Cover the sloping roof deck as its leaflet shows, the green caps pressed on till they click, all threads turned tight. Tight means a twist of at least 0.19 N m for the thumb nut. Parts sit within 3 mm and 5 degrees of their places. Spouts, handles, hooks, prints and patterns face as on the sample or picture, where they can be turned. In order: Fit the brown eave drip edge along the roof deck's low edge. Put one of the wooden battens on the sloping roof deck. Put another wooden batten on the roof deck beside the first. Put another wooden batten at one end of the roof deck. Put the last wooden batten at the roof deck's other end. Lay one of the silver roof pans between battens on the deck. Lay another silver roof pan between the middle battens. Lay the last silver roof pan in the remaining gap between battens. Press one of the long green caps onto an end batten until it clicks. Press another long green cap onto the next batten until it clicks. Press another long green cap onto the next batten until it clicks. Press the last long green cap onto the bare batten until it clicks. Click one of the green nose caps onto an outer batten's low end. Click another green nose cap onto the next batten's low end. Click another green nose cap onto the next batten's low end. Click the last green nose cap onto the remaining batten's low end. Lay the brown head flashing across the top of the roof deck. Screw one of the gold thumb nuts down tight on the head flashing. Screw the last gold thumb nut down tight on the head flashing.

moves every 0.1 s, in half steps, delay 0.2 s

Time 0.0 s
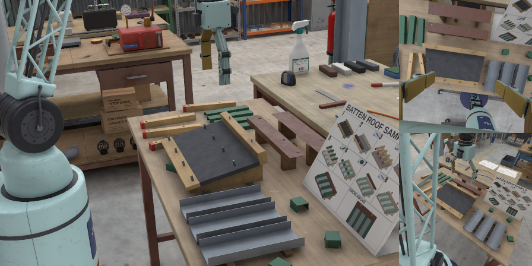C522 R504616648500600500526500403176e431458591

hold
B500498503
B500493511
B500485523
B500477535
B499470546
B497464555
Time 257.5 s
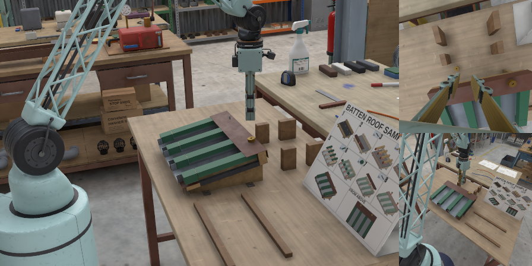C522 R535662688499600502495502400038e455508635

R502514518498466497500
R504530528499476498500
R506552542500486500500
R506576542500494500500
R502586529
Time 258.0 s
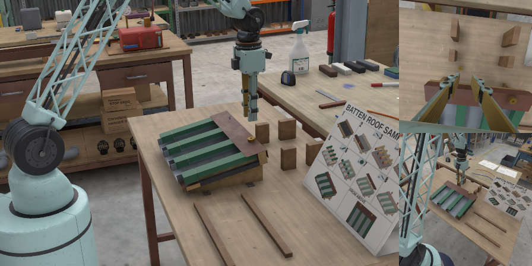C522 R536666693500600500525500403038e457511640

R503582515
R501568504
R500546500
R500532500
hold
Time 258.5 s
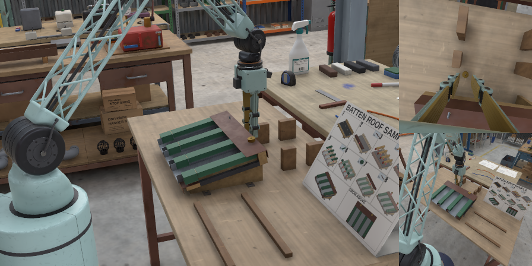C522 R536687700499600499528500404038e467523650

R499504498
hold
hold
R502518503
R504534502498500501500
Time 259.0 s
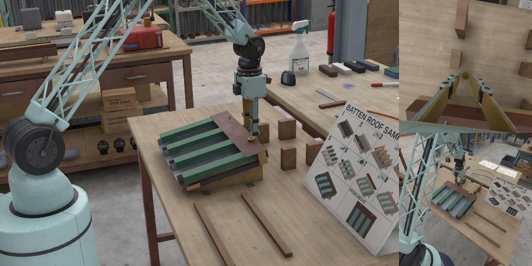C522 R536690700500600500527500404038e467524651

R504540502
R500528500
R500514500
R500506500
hold
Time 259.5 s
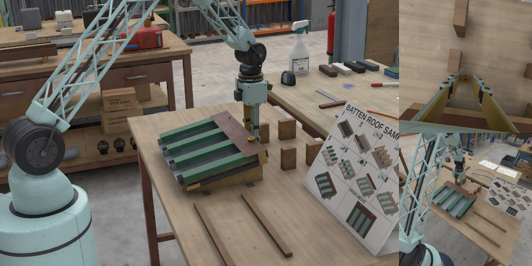C522 R537698700499600499527500404038e471528653

R500500500500500500476
hold
hold
hold
hold
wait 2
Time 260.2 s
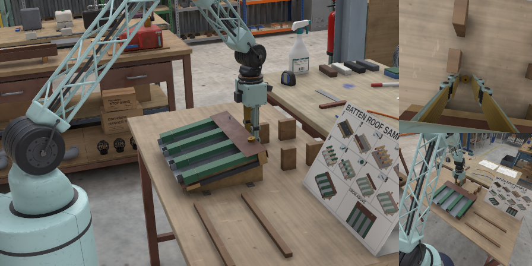C522 R537698700499600499527500404038e471528653

hold
hold
hold
R500486500
R500462500
R500432500
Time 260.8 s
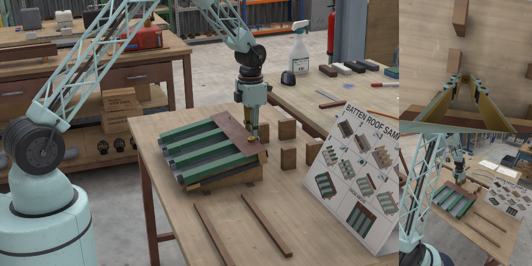C522 R537698700499600499527500404023e470528653

R500408500
R500394500
R498386501
R495400503498498501500
R488420503498494501500
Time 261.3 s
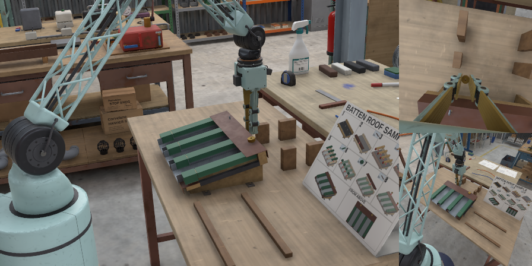C522 R537679700500600500527500404023e463519648

R487452502499486503500
R488476500499476503500
R496492501499470503500
R496496501499468503500
R496496501499468503500
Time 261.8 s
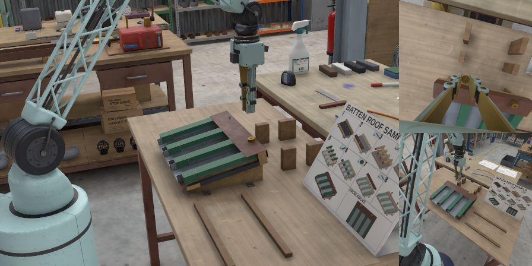C522 R534661701499600500540500408023e455511643

R494496502499470503500
R496496501499470503500
R494496499499468503500
R494498499498466501500
R493496500498468501500
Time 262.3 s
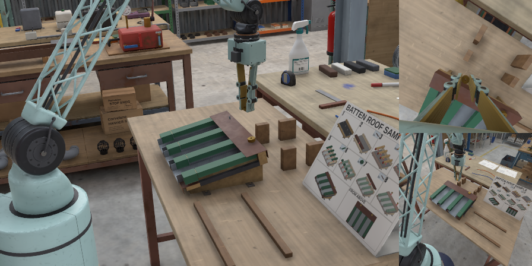C522 R533660701498600499562500422023e455511643

R493496500498468501500
R494498499499466503500
R496498501499464503500
R494498502499464503500
R493496500498464501500
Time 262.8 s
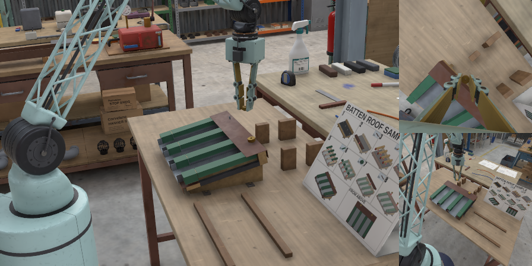C522 R531659701497600497585501447023e454511644

R493498500498464501500
R493498500498464501500
R493498500498464501500
R491498501498462501500
R491498501498462501500
